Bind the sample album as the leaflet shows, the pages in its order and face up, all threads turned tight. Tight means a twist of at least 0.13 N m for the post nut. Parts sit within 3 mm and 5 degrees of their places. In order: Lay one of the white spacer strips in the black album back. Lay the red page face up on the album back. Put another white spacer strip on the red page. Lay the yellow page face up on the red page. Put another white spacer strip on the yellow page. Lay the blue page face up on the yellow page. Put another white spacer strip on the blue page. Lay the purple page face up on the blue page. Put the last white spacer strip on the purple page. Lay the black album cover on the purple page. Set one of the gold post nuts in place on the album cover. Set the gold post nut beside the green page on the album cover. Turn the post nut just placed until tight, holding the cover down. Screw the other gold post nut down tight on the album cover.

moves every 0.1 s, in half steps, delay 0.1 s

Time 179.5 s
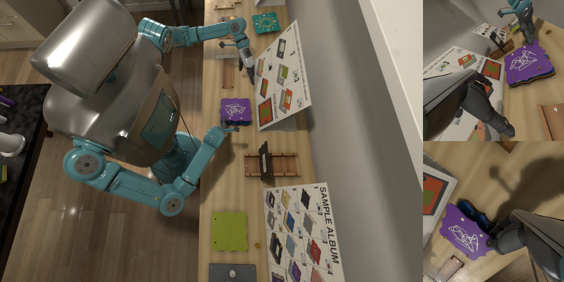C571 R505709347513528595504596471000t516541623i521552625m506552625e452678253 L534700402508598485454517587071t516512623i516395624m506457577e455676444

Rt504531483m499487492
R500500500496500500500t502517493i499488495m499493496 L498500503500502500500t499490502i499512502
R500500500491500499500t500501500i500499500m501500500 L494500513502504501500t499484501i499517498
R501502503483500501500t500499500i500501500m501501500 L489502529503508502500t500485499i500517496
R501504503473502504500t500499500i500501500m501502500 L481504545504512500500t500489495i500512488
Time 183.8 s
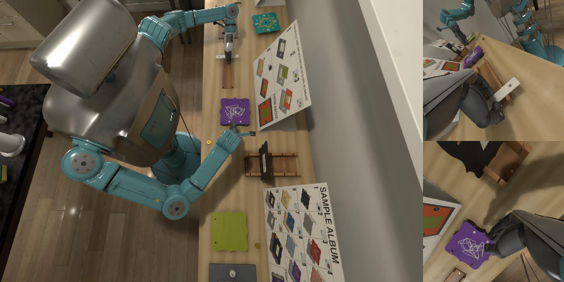C571 R515699334512541591494591460013t515532625i521561625m504561625e460668251 L512719449500600500501500600008t518471606i518438608m506456572e450664454

Lt500496498i501506497m500500497
Lt500495498i501507497m500500497
hold
L500496500m500500497
L500488500
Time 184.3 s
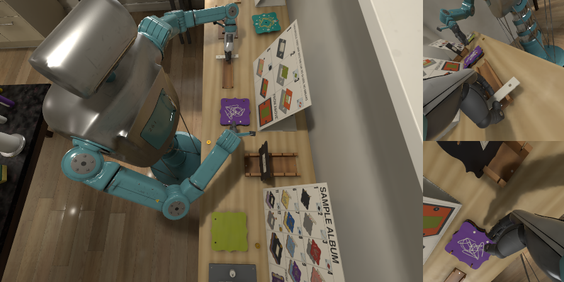C571 R515699334512541591494591460013t515532625i521561625m504561625e460668251 L512719449500600500501500600008t518470607i518438608m506456568e450663454

L500476496
L501462487t500495497m500500497
L504462464
L507470433
L510480407500502500500m500499498
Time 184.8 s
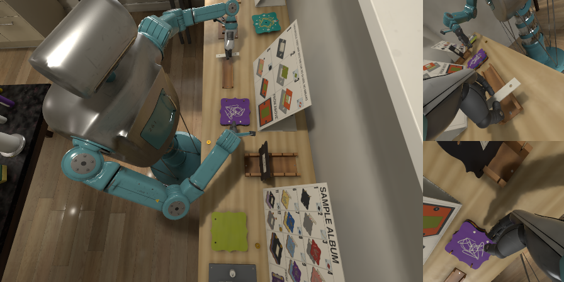C571 R515699334512541591494591460013t515532625i521561625m504561625e460668251 L513711444500600500501500600008t518470607i518438608m506456564e449663455

L512488389
L513494380
L515496377498502499500
L515496377
L513496375
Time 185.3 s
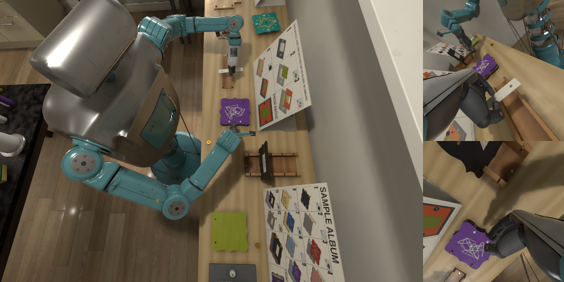C571 R515699334512541591494591460013t515532625i521561625m504561625e460668251 L516709414500600501503499600009t518470607i518438608m506455562e451667452

L513496375497502501500
L515496377
L514498388498502499500
L510504407
L507508433
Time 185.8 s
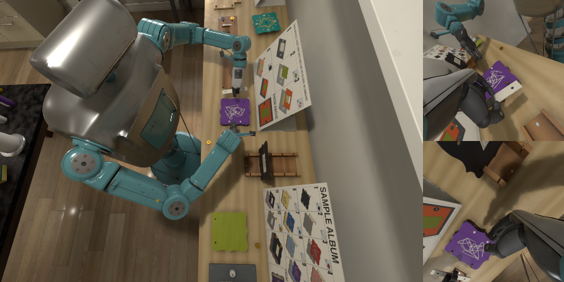C571 R515700334512541590494591460013t515532625i521561625m504561625e460668251 L520708383500600501505499600008t518470607i518438608m506455562e465671445

L505510463
L502508485
hold
hold
hold
hold
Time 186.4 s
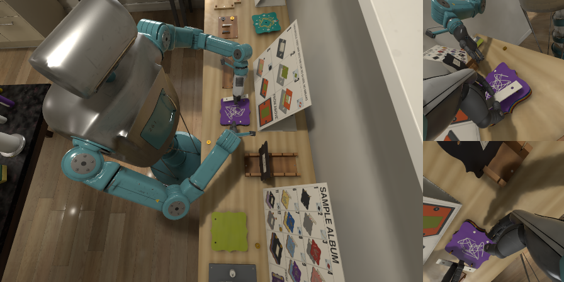C571 R515699334512541591494591460013t515532625i521561625m504561625e460668251 L520710376500600500505500600008t518470607i518438608m506455562e469675440

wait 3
L502504501500502507500
L502506501500502514500
L503510499501502524500
L503514499501504532500
L504516500502504527500
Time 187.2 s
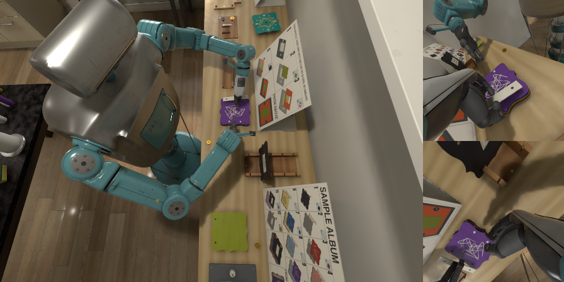C571 R515699334512541591494591460013t515532625i521561625m504561625e460668251 L520711376490599500506500600008t518470607i518438608m506455562e472675438

L503518499502502520500
L500518500
L500516500501500503500
L500512500
L500510500
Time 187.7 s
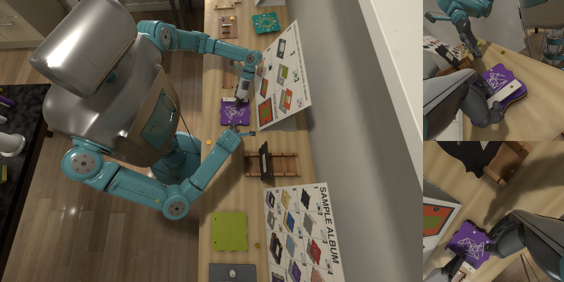C571 R515699334512541591494591460013t515532625i521561625m504561625e460668251 L520715376475597501508501600008t518470607i518438608m506455562e477676434

hold
hold
Lt498495497
hold
hold
Lt500497498i501504498
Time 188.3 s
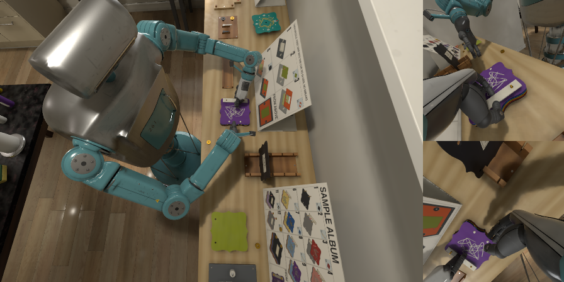C571 R515699334512541591494591460013t515532625i521561625m504561625e460668251 L520717376475597501508501600008t518470607i518438608m506455562e476676434

Lt501500500i500501500
L500502500t500501500i500499500
Lt500502500i500498500
Lt500503500i500497500
Lt499504500i499496500
Lt499505500i499494500m500501504
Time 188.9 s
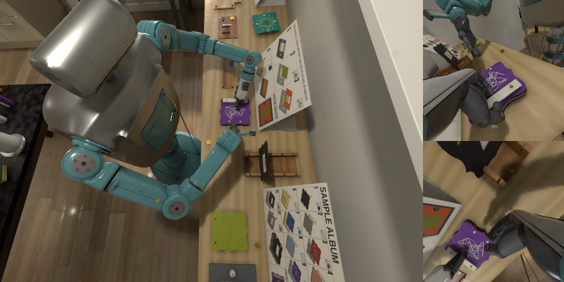C571 R515700334512541591494591460013t515532625i521561625m504561625e460668251 L520717376475597501508501600012t518473607i518436608m506455562e476676434

L500500500t499503499i499495499m500501506
Li500497499m500499507
Lm500500506
Lm500500506
hold
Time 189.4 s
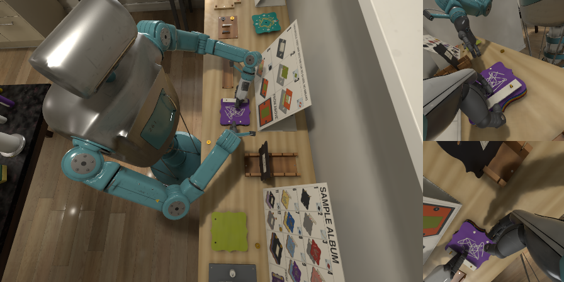C571 R515699334512541591494591460013t515532625i521561625m504561625e460668251 L520717376475597501508501600018t517476606i517430607m506456571e476676434

L500498500
L500494500
L500482500
L500466500
L500460500
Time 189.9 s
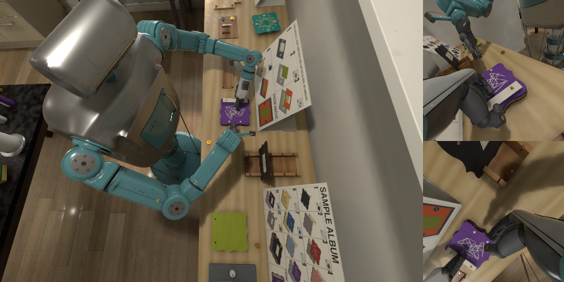C571 R515699334512541591494591460013t515532625i521561625m504561625e460668251 L520714376475597501508501600018t517476606i517430607m506456574e477676434

L500466500
L500478500
hold
L500498500
hold
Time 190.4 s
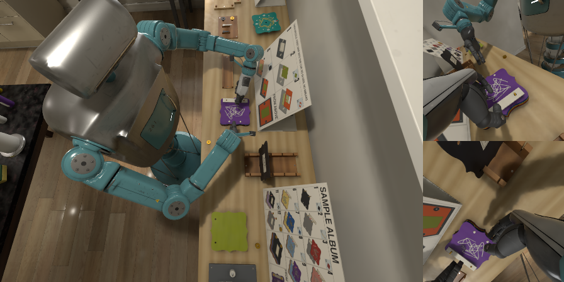C571 R515699334512541591494591460013t515532625i521561625m504561625e460668251 L520708376475597501508501600018t517476606i517430607m506456574e478674435

hold
Lt500500501i500499502m500500501
Lt501505509i499492511m499500512
Lt502518517i501478517m499491532
Lt499530516i502471514m498463547
Lt500529508i504477506m499440538
Lt498520501i502486500m499447519
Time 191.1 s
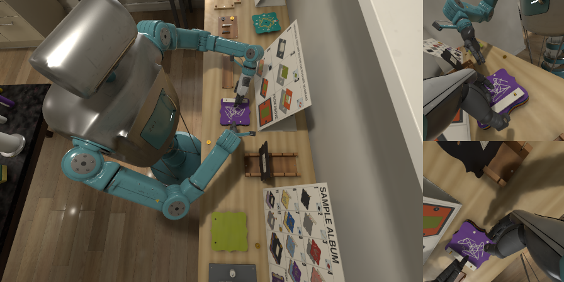C571 R515699334512541591494591460013t515532625i521561625m504561625e460668251 L520708376475597501508501600063t518498624i518403625m505438616e478674435

Lt498509499i503494499m500471503
Lm500489499
Lm500496500
R494494501t500497500i500503500m500503500 L500492500t499494501i500509501m500506500
R487482501 L501476498500498500500t500488501i500512501m500512500
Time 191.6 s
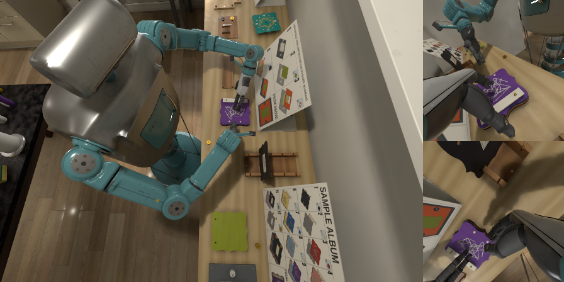C571 R515699334512541591494591460014t515532625i521561625m504561625e460668251 L520708376475597501508501600096t515512623i521394624m504394625e478674435

R473466497499500497500 L507454485499490502500t500485501i500512501m500512500
R459446493500498496500 L513432465498478503500t500487500i500511500m500512500
R453434477501492491500 L520420446500466504500t500488500i500512500m500512500
R455430455502486482500 L527414427498454506500t500488500i500511500m500512500
R463432431504478472500 L530414415496446507500t500487500i500511500m500512500
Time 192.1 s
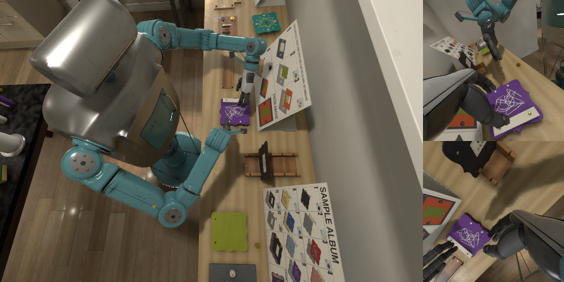C571 R506687330511540591501591460019t515529625i521564625m504564625e458666245 L523692367473596496488501599063t515492624i521415626m504414625e483672434

R470434412506470464500 L531414411496442507500t500489500i500512500m500512500e544500450
R474436403507468459500 L531422411496442507500t500491500i500512500m500512500e545500441
R475436401505468458500 L533436407496440507500t500491500i500513500m500512500
R475436401505468458500 L534454403496436507500t500491500i500506500m500507500
R475438401505468458500 L533472400496434507500t500492500i500506500m500505500
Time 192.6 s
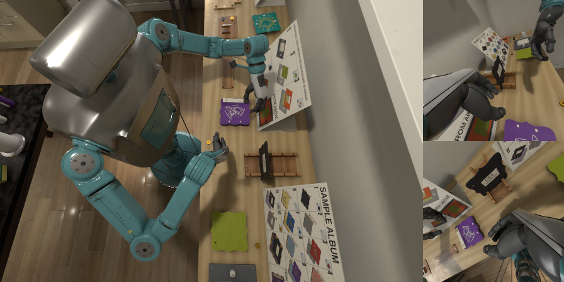C571 R498669307500534594542586469019t515529625i521564625m504564625e443660223 L532672343474594479440501580029t515477625i521433626m504432625e495671420

R477440402504468460500 L534482398496434507500t500496500m500503500
R478442408503470462500 L535486397496434507500t500500499m500501500
R483450425504474467500 L535488397496434507500t500496499i500504499m500503499
R487466449503482476500 L534490398497434508500t500498500i500500499m500501500
R492480471501490487500 L529496410497440508500t500497500i500502499m500501500e511482400
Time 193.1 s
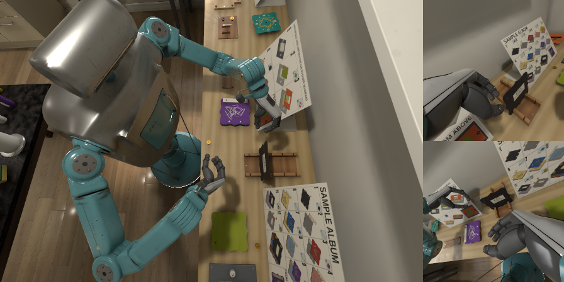C571 R492654284487532594573567487019t515529625i521564625m504564625e422652209 L542667315485592463405497532018t515470624i521438625m504436625e503670396

R497492486 L522506429497452505500t500495499i500503499m500502500e513474435
L515516455499468502500t500501500i500499500m499500500e512476470
L508520479500484500500i500498501e509486494
L504516493m500499500e504496505
hold
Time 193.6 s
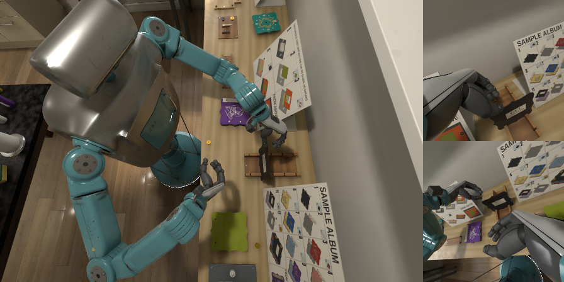C571 R492653281486533593576564489019t515529625i521564625m504564625e419651208 L547669301495591458400495501017t515469624i521437625m504437625e507664381

hold
hold
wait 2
L500508500
L499518497
L499532497
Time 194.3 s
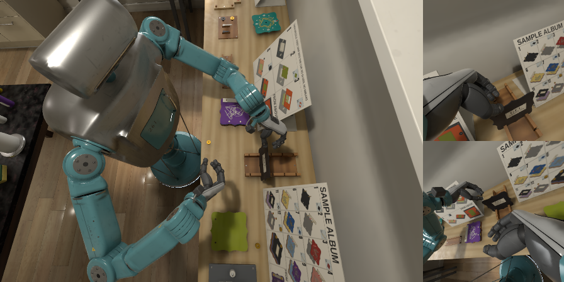C571 R492653281486533593576564489019t515529625i521564625m504564625e420651208 L547671301495591458400495501018t515470624i521437626m504437625e507665381

L499542494
L499548494
L498546492t500498500i500503500m500502500
L499538490t500496500i500506500m500505500
L499528490
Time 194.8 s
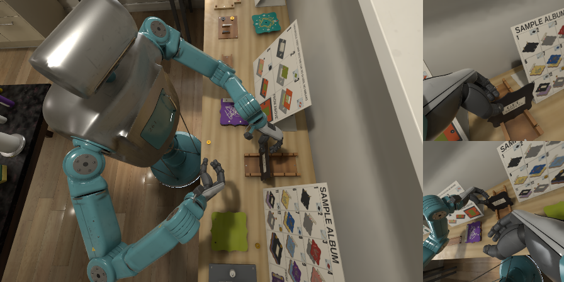C571 R492653281486533593576564489019t515529625i521564625m504564625e420651208 L547682299494591458400494501016t515469624i521438626m504438625e503670382

L498518492t500496500i500506500m500505500
L499510494t500496500i500506500m500505500
Li500506500m500505500
Lt500496500i500505499m500505500
Lt500496500m500505500
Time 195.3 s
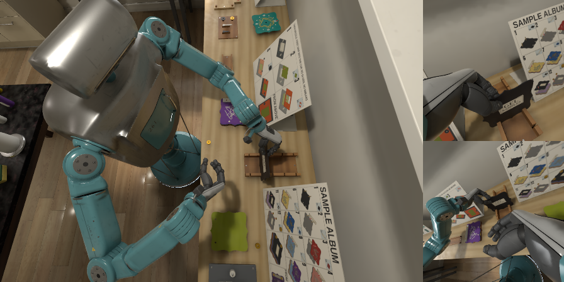C571 R492653281486533593576564489019t515529625i521564625m504564625e420651208 L546685298495591458400495501002t516464624i521447626m504446625e502671382

Lt500499500m500501500
Lt501488496i499510497m500503498
Lt503475488i498518492m500507495
Lt504466481i497524487m501511493
Lt504467482
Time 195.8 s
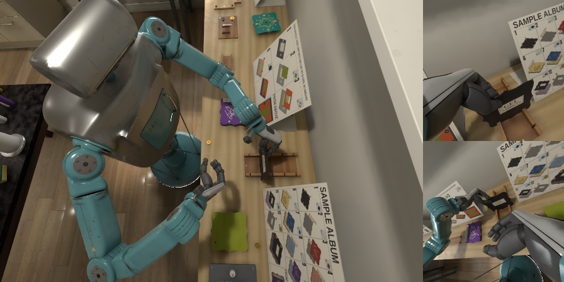C571 R492653281486533593576564489019t515529625i521564625m504564625e420651208 L546685298495591458400495501000t516461624i521450625m504449624e502671382

Li497524487m501511495
Lt504467483
hold
L500496500
L500486500
L501466498
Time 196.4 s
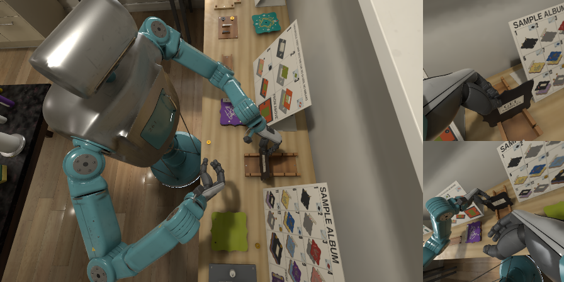C571 R492653281486533593576564489019t515529625i521564625m504564625e420651208 L547685298495591458400495501000t516460624i522450625m506449625e502671382

L503446499
L501430506499500502500e523466491
L498420511497500505500e531454503
L487424527491498513500e529456521
L471438550485498524500e516482539
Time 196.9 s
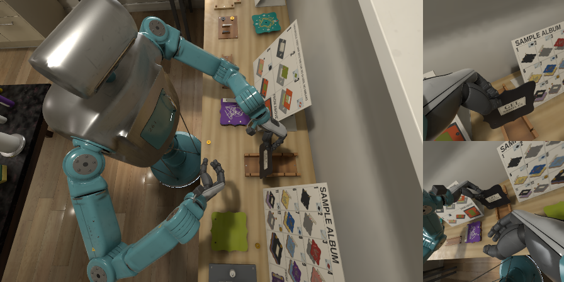C571 R492653281486533593576564489019t515529625i521564625m504564625e420651208 L546668299493590456400492501000t516460624i522450625m506449625e507664380

R501500503 L455456574480496532500
R504500505 L446474589474496540500e489524573
R512500510 L440482597472496544500e485518605
R525502516 L437486599471496546500e480504627
R534502524 L437486595471496546500e468504624
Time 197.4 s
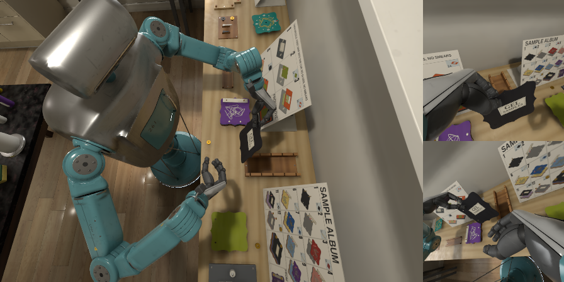C571 R493653283486533593576564489019t515529625i521564625m504564625e421652208 L532658320469572437407462502000t516460624i522450625m506449625e507665397

R541502529 L440486590472496544500
R544504531 L450490575479496536500
R549502531500500500500 L465494556486498526500t505467482m499512493
R547502530 L480496532490500515500
R544502531 L492498512495500508500
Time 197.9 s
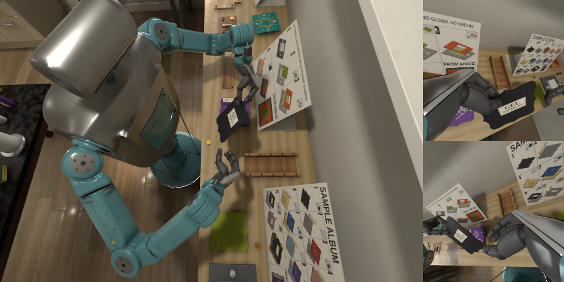C571 R505653290485533593576564490019t515529625i521564625m504564625e434654214 L519654338454546424423437509000t516460624i522450625m505449625e497668421

R538502526
R527502517 L500502500
R515500510
hold
hold
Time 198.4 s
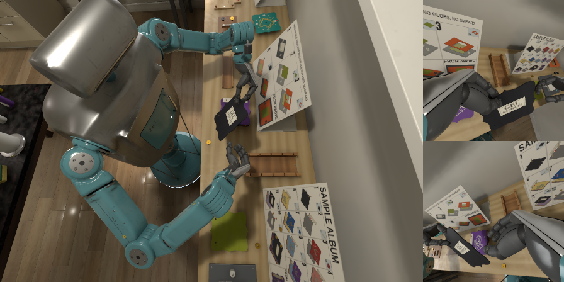C571 R512654296485533593576564490019t515529625i521564625m504564625e443654219 L518654339453544424424436510000t516460624i522450625m504449625e495669423

hold
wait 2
R496502510499502502500
R490502522496504502500
R484502537495508504500
R480504546495508504500
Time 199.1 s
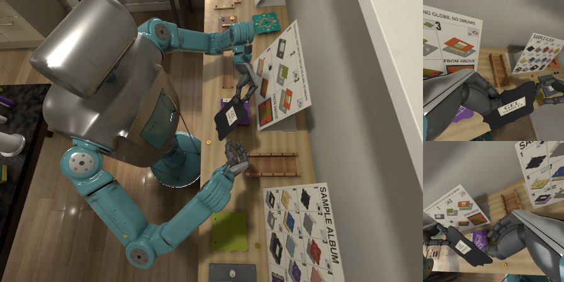C571 R511654299487534593575565487019t515529625i521564625m504564625e443654220 L518654339453544424424436510000t516460624i522450625m504449625e495669423

R483508549495506504500
R488512545496504502500t500504500i500498500m500497500
R494512536t500506500i500495500m500495500
R496510528t500506500
R498506515t500506500i500495500m500495500
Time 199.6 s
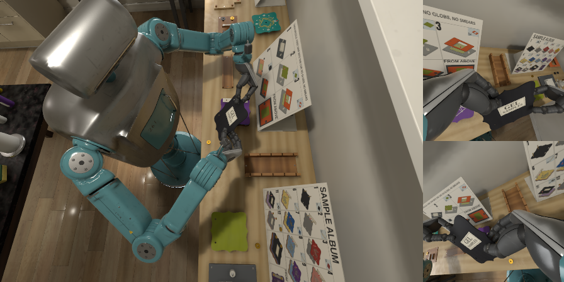C571 R508657310490537593573566481012t515533625i521561625m504561625e447655223 L518654339453544424424436510000t516460624i522450625m504449625e495669423

R498504506t500505500i500495500m500495500
Rt500505500i500495500m500495500
Rt500505500i500495500m500495500
Rt500505500i500495500m500495500
Rt501508497i499496498m500498498
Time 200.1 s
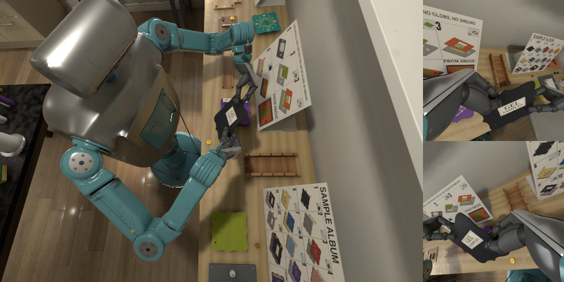C571 R507658311490537593573566482000t515539625i522554626m504554626e448656224 L518654339453544424424436510000t516460624i522450625m504449625e495669423

Rt503522490i498488494m500494496
Rt505534482i498480489m500490494
Rt505535480i498478488m501488493
Rt505534481i499477488
hold
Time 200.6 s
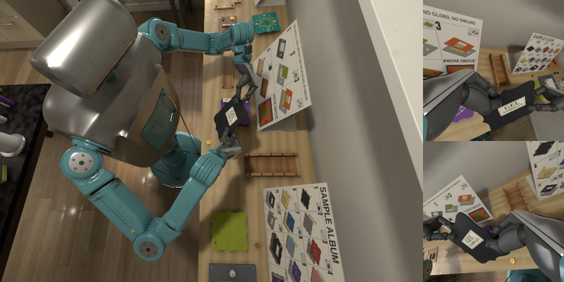C571 R507658311490537593573566481000t515543624i521553625m505554625e448656224 L518654339453544424424436510000t516460624i522450625m504449625e495669423

hold
Lt502482493i498513495m500506497
Lt499500500i500501500m500501500
Lt500501500i500499500m500499500
Lt500501500i500498500m500498500
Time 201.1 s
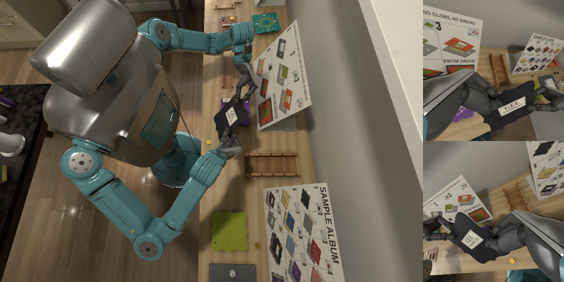C571 R507658311490537592573566481000t516543624i521553625m507554625e448656224 L518654339453544424424436510000t515462624i522449626m504449625e495669423

Lt500501499i500495500m500497499
Lt500501499i500496500m500497500
Lt500507499i500487500m500491500
Lt500511500i501480498m500489501
Lt500509501i500485498
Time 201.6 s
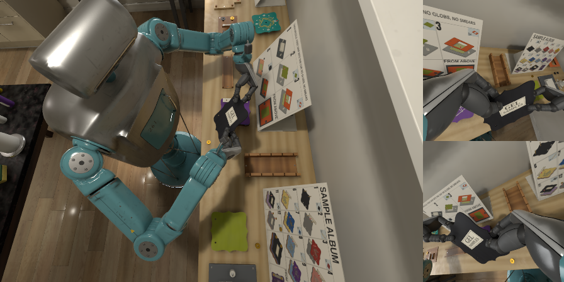C571 R507658311490537593573566481000t516543624i521553625m507554625e448656224 L518654339453544424424436510009t515467623i521444627m504442625e495669423

Lt500503501i500493499m500495500
Lt500499501i499501501
Lt500498500
hold
hold
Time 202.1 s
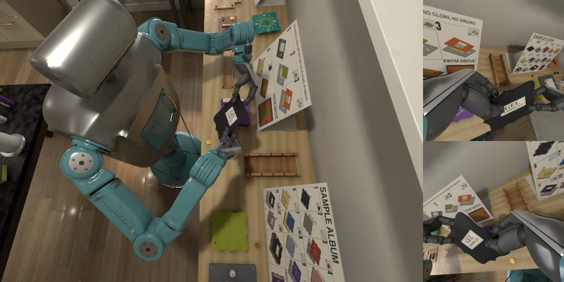C571 R507658311490537593573566481000t516543624i521553625m507554625e448656224 L518654339453544424424436510022t515472624i521435625m504435625e495669423

hold
L502498501
L507494512
L514486523
L521484537502502497500
L526484548503506492500
R501502503499502502500 L527496558504514483500
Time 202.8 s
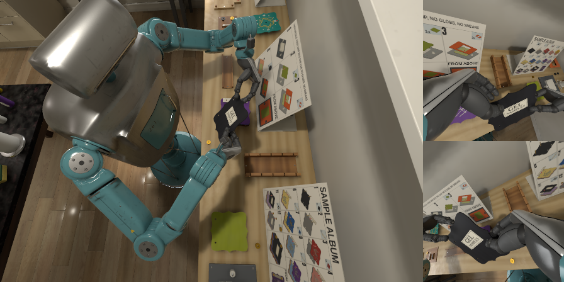C571 R507658311490537593573566482000t516543624i521553625m507554625e448656224 L521652343453545424424436510022t515472624i521435625m504435625e495667425

R502506508500504504500 L524516563507526471500
R503518521502508511500 L520534565510534462500
R506536539505514522500 L515542566513538454500
R510554559507522533500 L514546568512540451500
R512568574508528543500 L514550568513542449500
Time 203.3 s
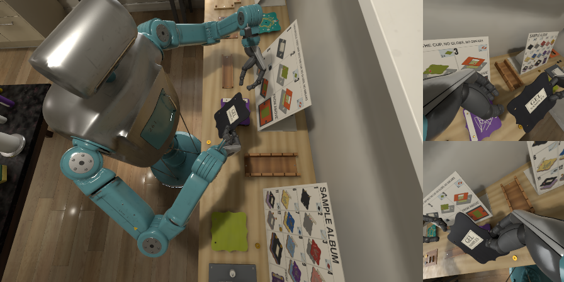C571 R508661315493535594565572478000t516543624i521553625m507554625e450658227 L526658360451563440413458526022t515472624i521435625m504435625e489665435

R512576581509532549500 L512552567513542449500e452514526
R513578584509532549500 L512550567515542450500e453516522
R512576581509532546500 L509550568515542450500e450516518
R511576576509530546500m498487493 L509550568513544449500
R510572563507526538500e506536568 L508552569513544449500
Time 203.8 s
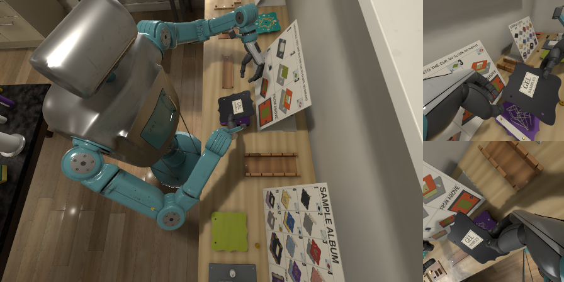C571 R512681337506527596523594473000t516543624i521553625m507554625e458667245 L530672379468588465417493556022t515472624i521435625m504435625e476668442

R507568545506518525500m500488494 L509552568515542450500
R504560524503510514500m503491495 L509554565513540454500t500505500i500494500m500494500
R500554507 L507556559512536458500
R499546502m500489494 L504562545509528468500
R500534500 L503566528507518478500
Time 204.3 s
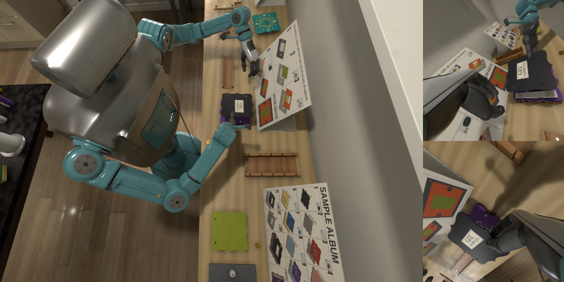C571 R514698347514524596499597476000t516543624i521553625m504553625e457674257 L534686397500598482445515582029t515475624i521431625m504431625e462674444

R501518498 L501558513505510489500
R501508498 L501542506
L500526500
L500512500
hold
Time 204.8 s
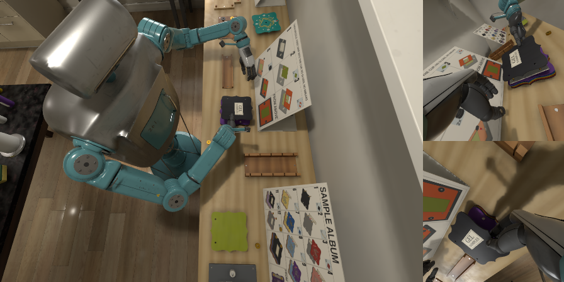C571 R514703347514525596499597475000t515543624i521553625m503553625e456676257 L534699402508598484455518587033t515477624i521429625m504429625e456678442

hold
hold
Rt503533481
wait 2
R497502501
R497506501501500498500
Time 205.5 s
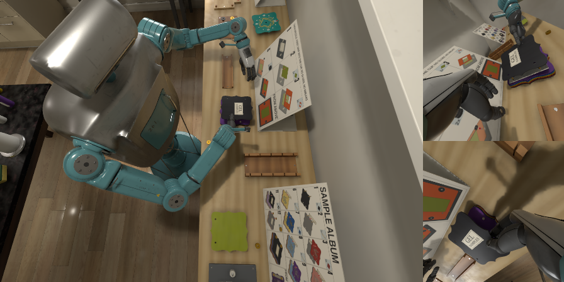C571 R514703347514525596499597475000t515543624i521553625m503553625e456676257 L534700402508598485454517587033t515477624i521429625m504429625e456678442

R496512502500498496500
R495516504499498494500
R495516504496500495500
R498512503495500497500
R499508502494500498500
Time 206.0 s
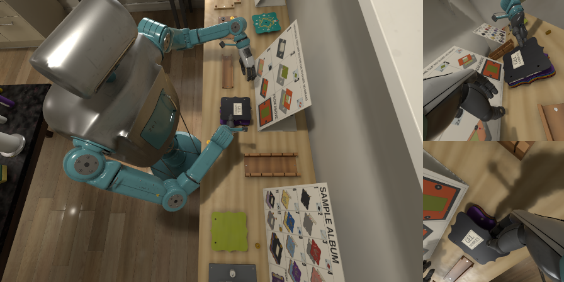C571 R513706348514526596503596474000t515543624i521553625m503553625e455677257 L534700402508598485454517587033t515477624i521429625m504429625e456678442

R500506500
R500502500497500501500
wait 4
Lt500502500i500499500m500501500
Lt500509502i499490502m500508496
Lt500521502i497478502m501524477
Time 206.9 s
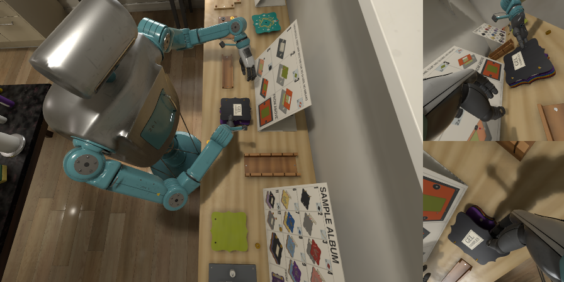C571 R513707348514528595503596471000t515543624i521553625m503553625e455677258 L534700402508598485454517587033t515477624i521429625m504429625e456678442

Rt502533482 Lt500528500i495471499m502525462
Lt500526497i495476496m502516461
Lm501506475
Lm500502489
Lm500501494
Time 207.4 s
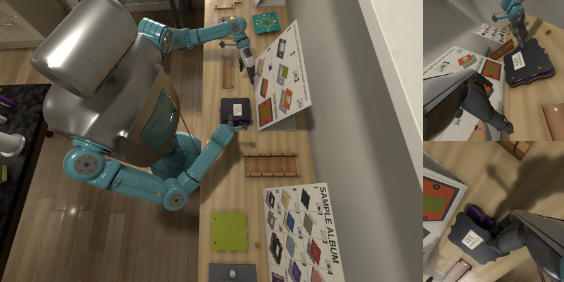C571 R513707348514528595503596471000t515543624i521553625m503553625e455677258 L534700402508598485454517587068t515509624i515396624m506456582e456678442

Lt500502500m500500495
hold
R499500502497500501500t501517493i499488495m501494498 Lt500490501i500505501
R499500502493500500500t500501500i500499500m500499500 Lt500486502i500511502
R499500502486500500500t500499500i500501500m500501500 Lt500486501i500512501
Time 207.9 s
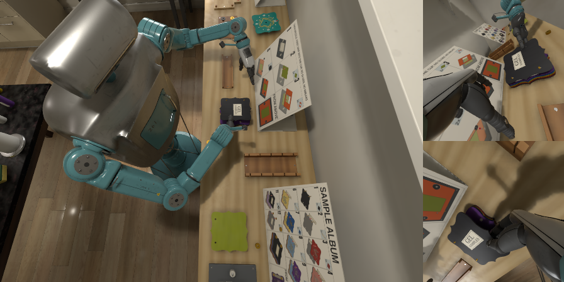C571 R513707348514529595503595470000t515542624i521553625m503554625e455676258 L534700402508598485454517587070t515511623i515396624m506457575e456678442

R501502503477502502500t500499500i500502500m500502500 Li500513495
R501502503471502505500t500499499i500502499m500502499 Li500511491
R500502500468502506500t500498499i500502499m500503499 Li500512484
R499500494472502503500t500492500i500506500m500506500 Lt500500497i501511486
R499500487480502502500i500507500 Lt500496494i501510491
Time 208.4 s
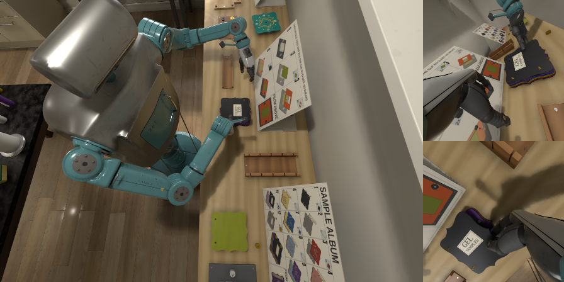C571 R513708348514548586500587451002t515540624i521557625m503556625e462671263 L534700402508598485454517587044t515496625i515418616m506457574e456678442

R496500481487502501500t500495501i500504501m501503501 Lt501490487i502508497
R494500475494500501500 Lt501489484i501504500
R495496471 Lt500490487i500503500
R494488468i500498500 Lt501491493
R495476466502500501500 Lt499501502i500503499
